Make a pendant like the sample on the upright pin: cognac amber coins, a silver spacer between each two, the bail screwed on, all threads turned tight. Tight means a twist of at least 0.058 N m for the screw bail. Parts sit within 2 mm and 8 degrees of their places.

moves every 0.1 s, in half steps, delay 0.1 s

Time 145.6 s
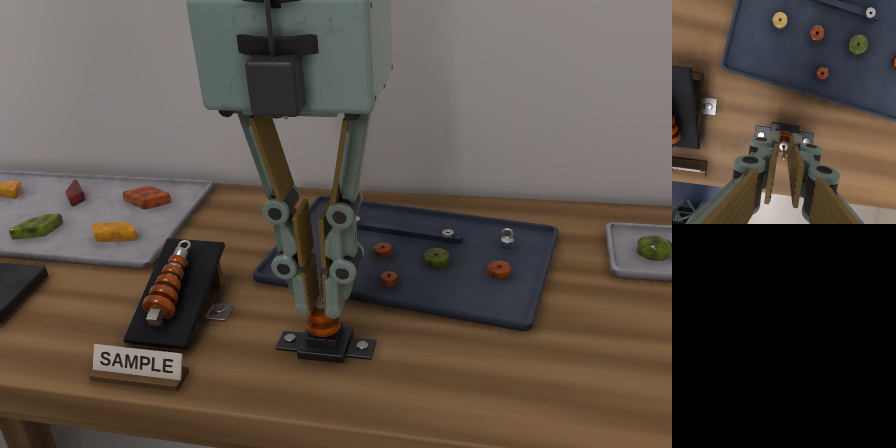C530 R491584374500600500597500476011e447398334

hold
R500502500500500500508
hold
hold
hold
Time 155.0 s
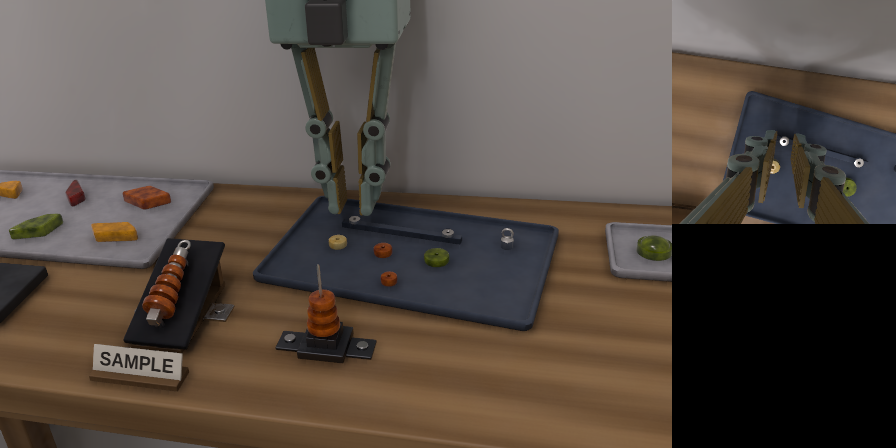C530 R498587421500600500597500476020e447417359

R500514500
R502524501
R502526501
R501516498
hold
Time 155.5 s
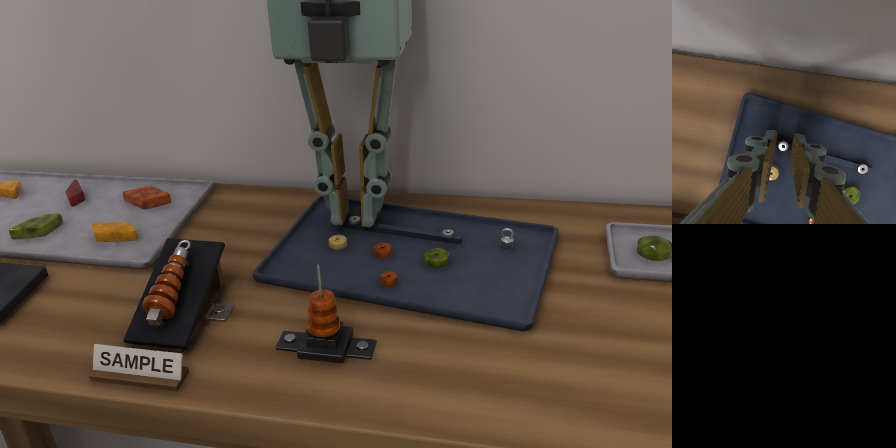C530 R499591422500600500597500476020e448420360

R500504500
hold
R500502500500500500489
hold
hold
hold
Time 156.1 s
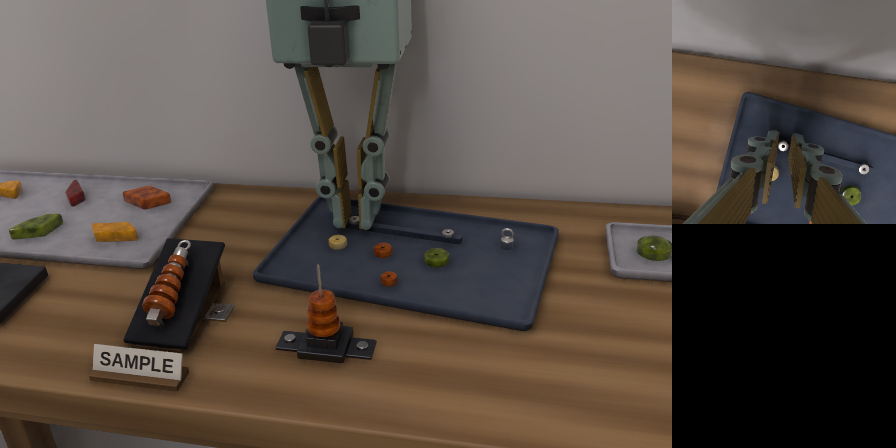C530 R499592421500600500597500476012e448420360

hold
R500500500500500500497
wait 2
R500486500
R500470497
R497450478
R492440454
R487442426
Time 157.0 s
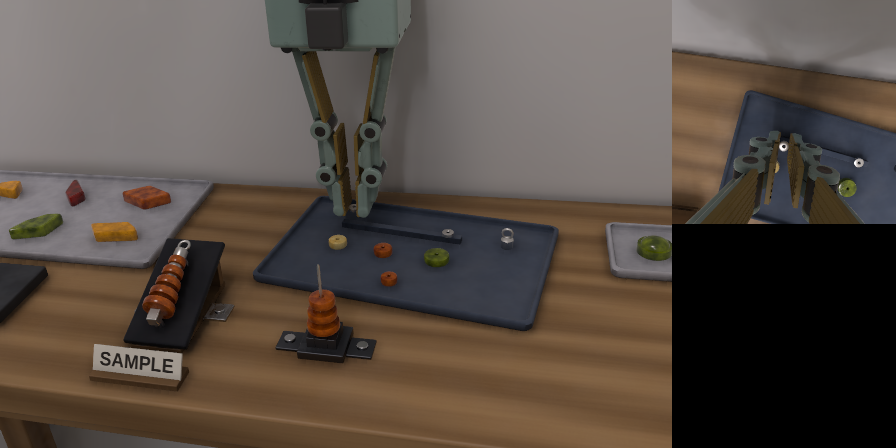C530 R498587420500600500597500476011e447416357

R484452407
R485462395
R484462394
R484466394
R484472397
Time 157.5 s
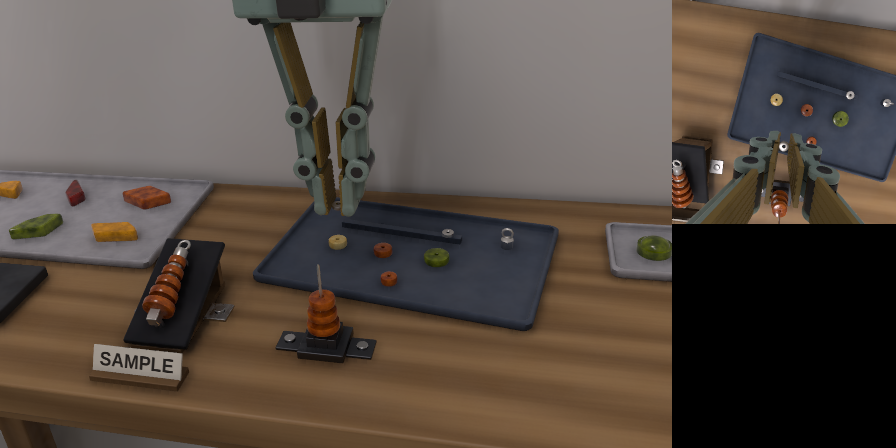C530 R495574397501600502597499476011e442399340

R485484405
R488498422
R492512450
R496516472
R500514490
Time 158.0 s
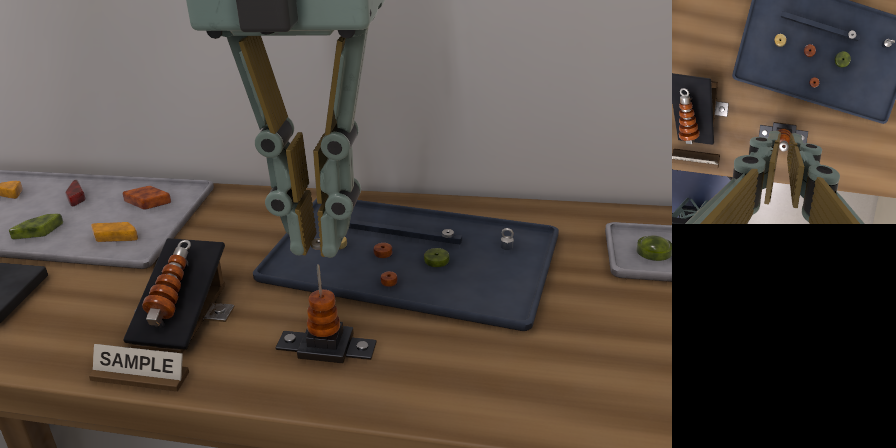C530 R491571375501600502597500476011e441390328

R500506497
hold
hold
R500502500
R500506500
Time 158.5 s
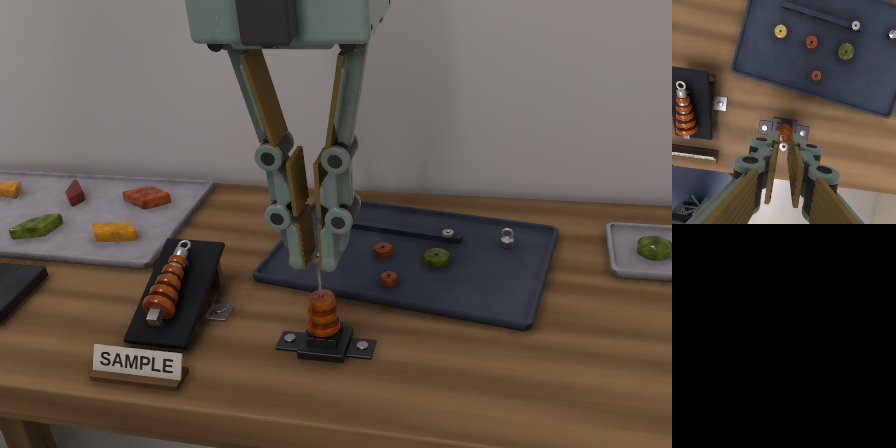C530 R491573374500600500597500476011e442391329

R500510500
R500512500
R500516500
R500522500
R500530500
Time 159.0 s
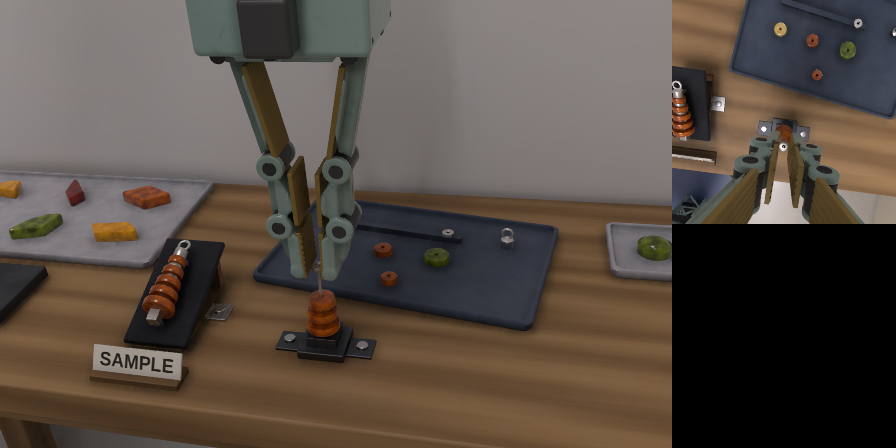C530 R491575374500600500597500476011e443392330

R500532500
R500524500
R500514500
hold
hold
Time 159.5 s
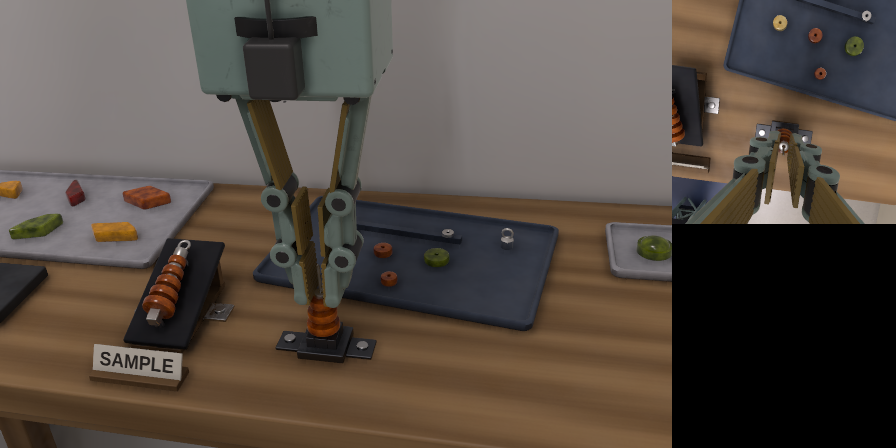C530 R491581374500600500597500476011e446396333

hold
R500502500500500500508
hold
hold
hold
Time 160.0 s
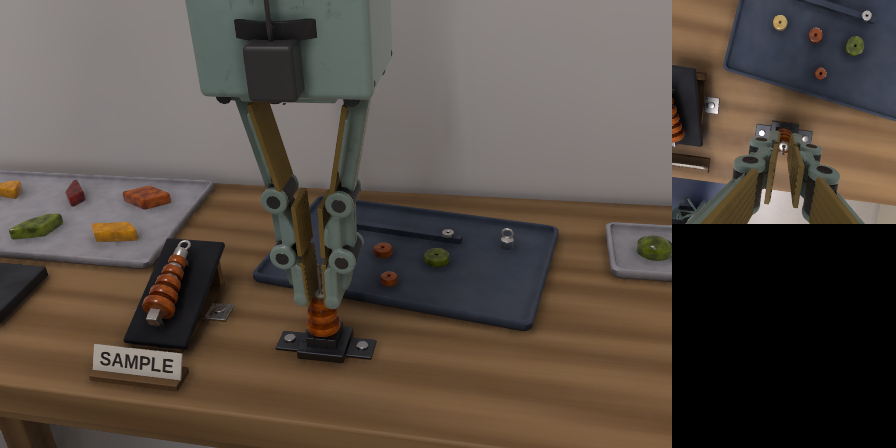C530 R491582374500600500597500476015e446396333

R500500500
R502492504
R503484512500500500510
R513484537
R522496561
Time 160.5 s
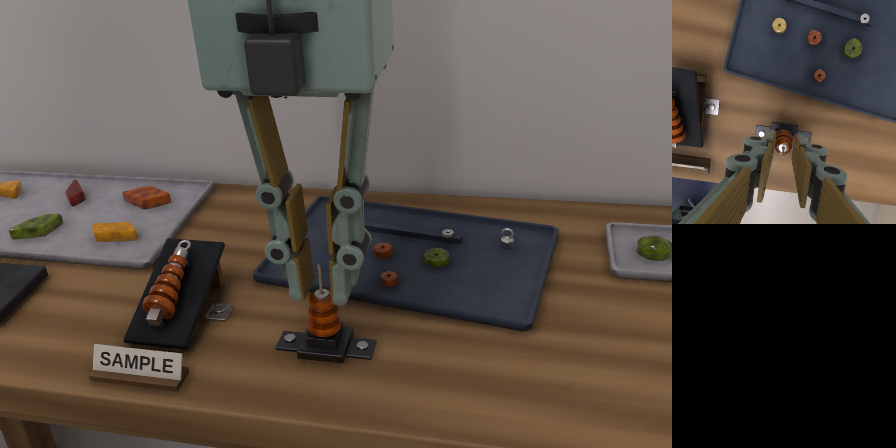C530 R491580375500600500597500476029e445396333

R532510581
R537518589
R540520591
R541520587
R533522574
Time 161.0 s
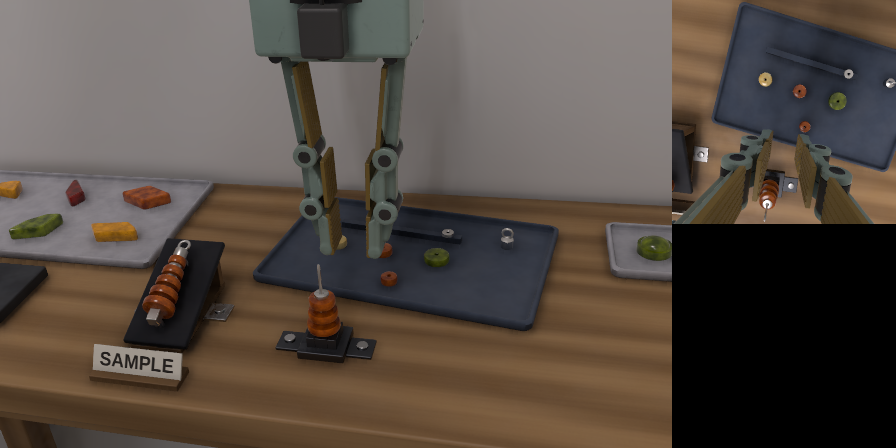C530 R499582395499600499597500476030e448405343

R525524558
R517526535
R508522516
hold
hold
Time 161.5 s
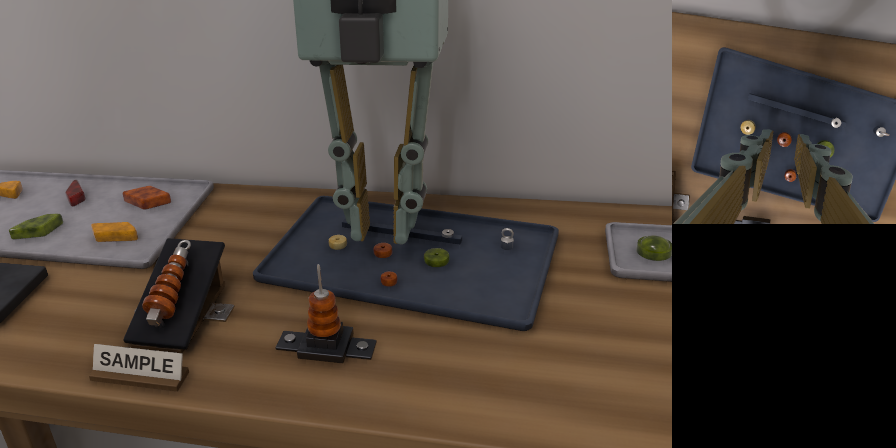C530 R505588408499600499597501476030e452415351

hold
hold
R500516500
R501528498
R501530498
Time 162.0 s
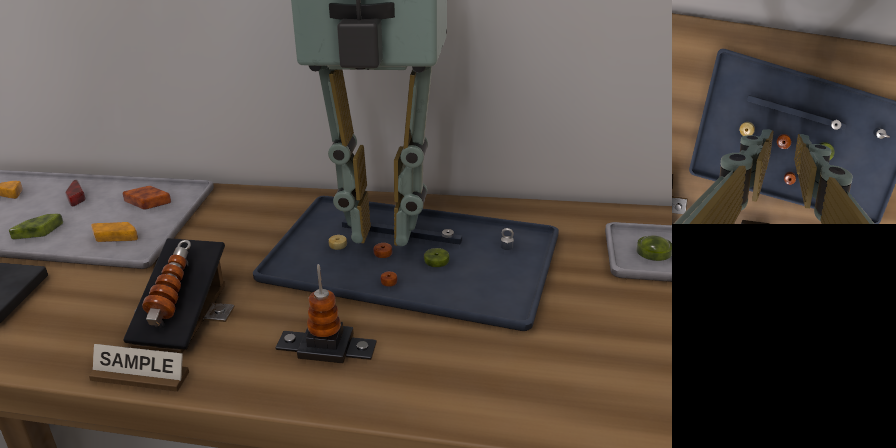C530 R505589408500600500597500476030e452415351

R500516500
R500506500
hold
R500500500
R500500500500500500485
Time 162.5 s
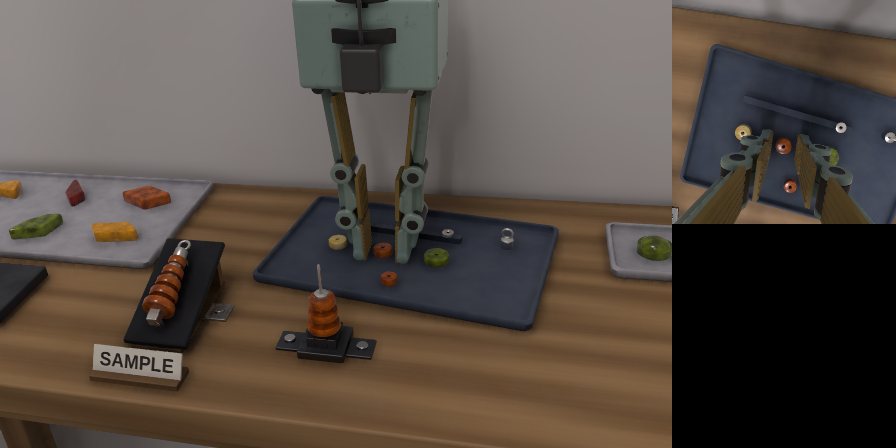C530 R505593408500600500597500476030e454418353

hold
hold
hold
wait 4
R500486500
R500468497
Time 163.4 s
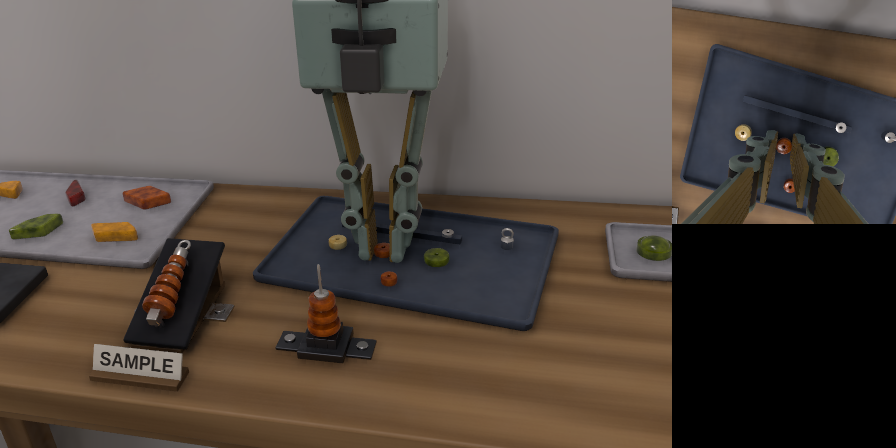C530 R505593408500600500597500476018e454418353

R491444481
R482432460
R472430433
R466436415
R460446406
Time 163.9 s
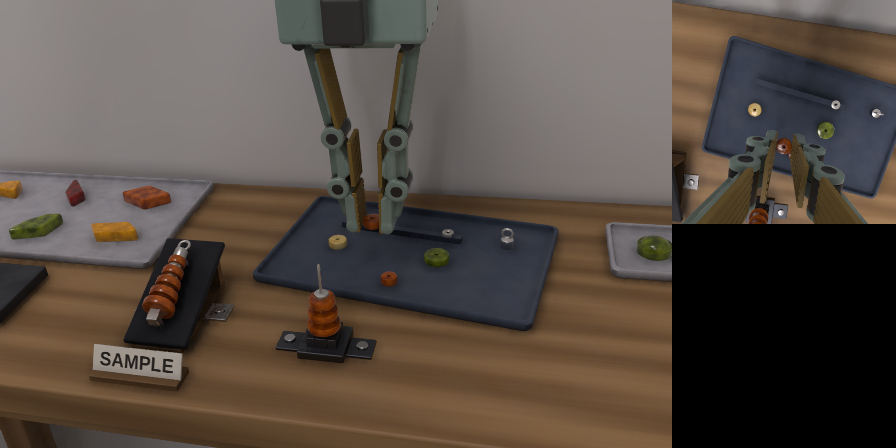C530 R502580400501600501597499476018e448405344

R459452408
R462470413
R470490426
R479510450
R489518472
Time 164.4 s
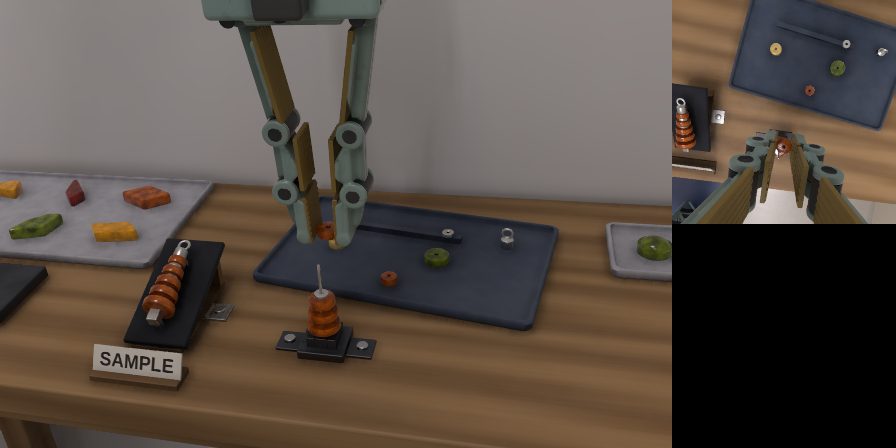C530 R493570378501600502597499476018e440390329

R497516490
hold
hold
hold
R500502500
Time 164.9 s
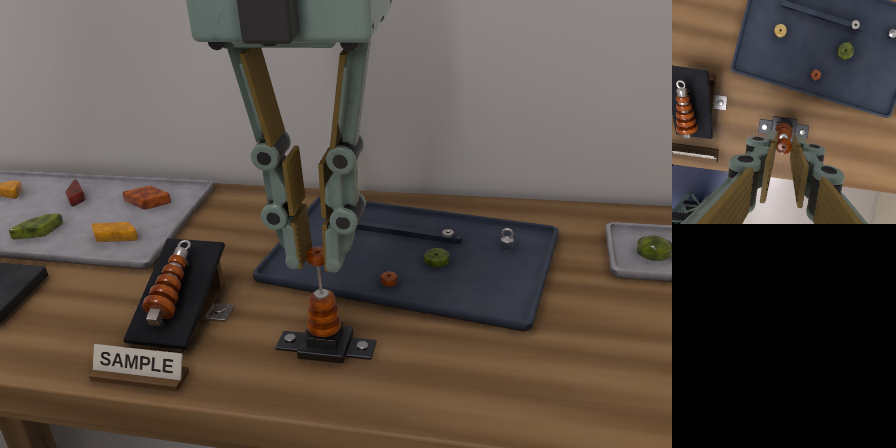C530 R491572374500600500597500476018e442391329

R499506502
R499510502
R500512500
R500514500
R500520500
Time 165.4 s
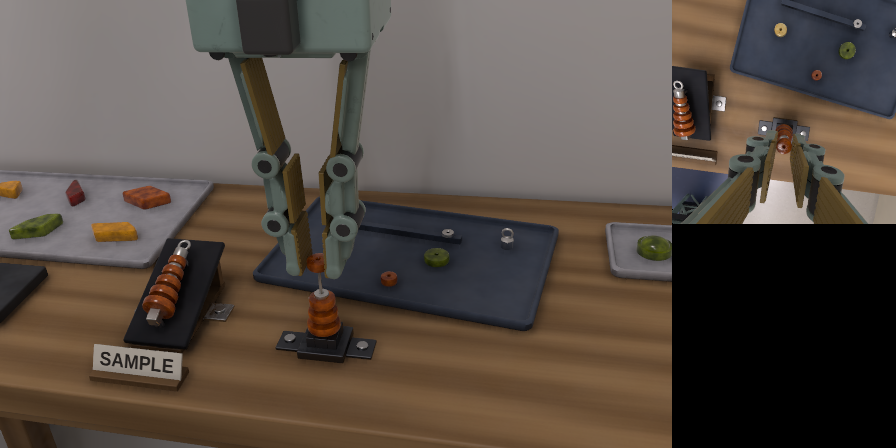C530 R491574374500600500597500476018e442392329

R498526499
R498526499
R500520500
R500512500
R500506500
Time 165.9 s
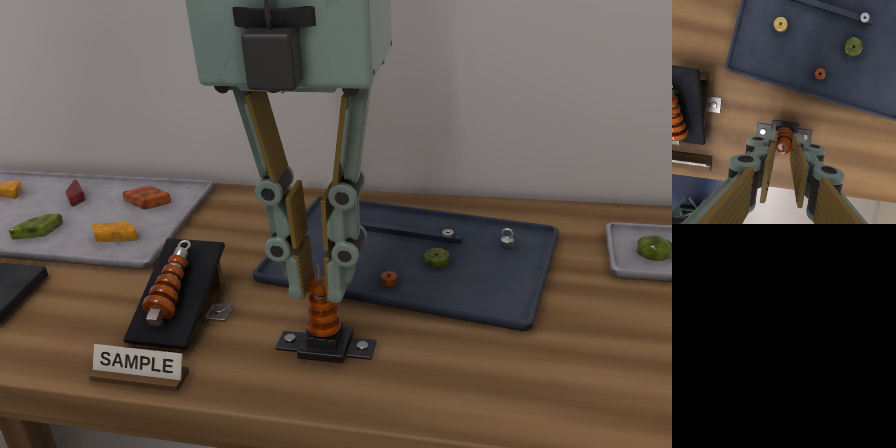C530 R491580374500600500597500476018e445395332

hold
hold
R500502500500500500510
R500502500500500500509
hold
hold
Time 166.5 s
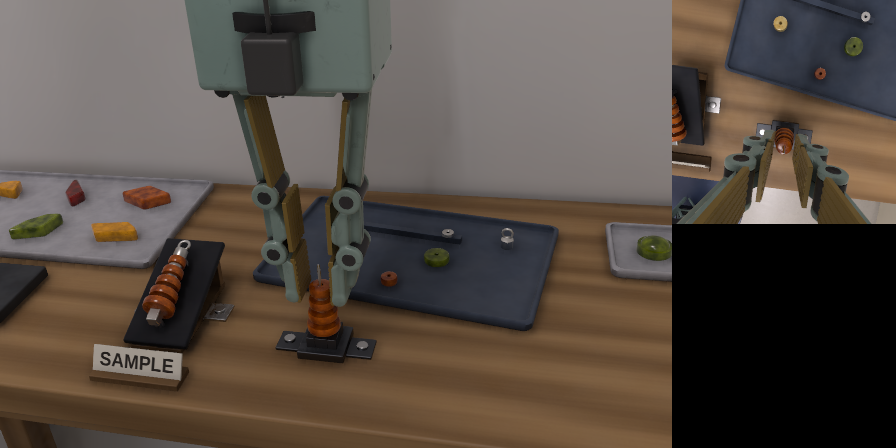C530 R491581374500600500597500476028e445396332

R500498500
R500488503
R503478510
R514478535
R528490560
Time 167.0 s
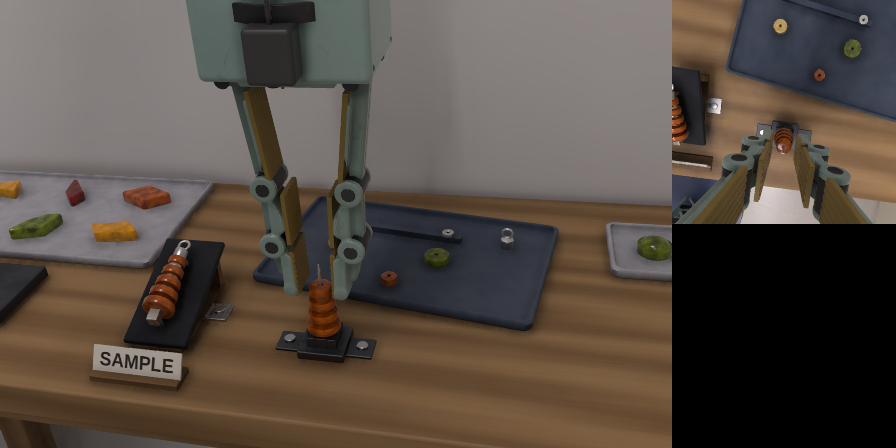C530 R491578375500600500597500476027e444394332

R549506578
R564514579500500500493
R572520578
R573520576
R573520576
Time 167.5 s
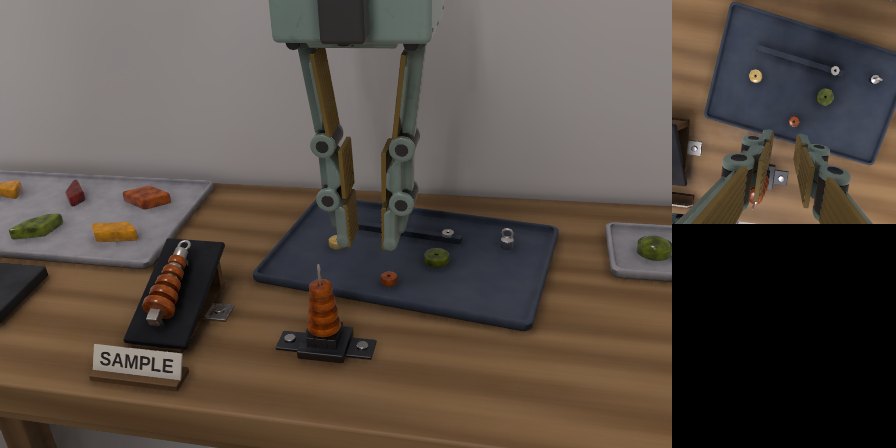C530 R504579393499600499597501476027e450404341

R570522574
R560524564
R548524550
R532524531
R517522515
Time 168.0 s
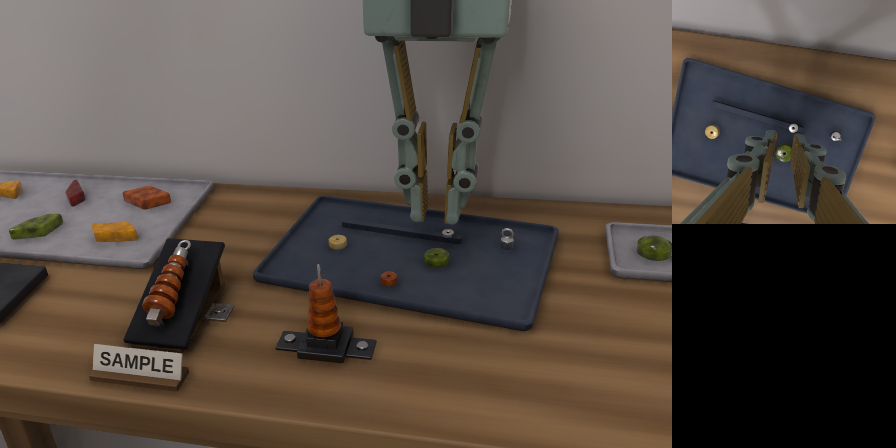C530 R520584410498600498597501476020e459420350

R506514505
hold
hold
hold
R502512501
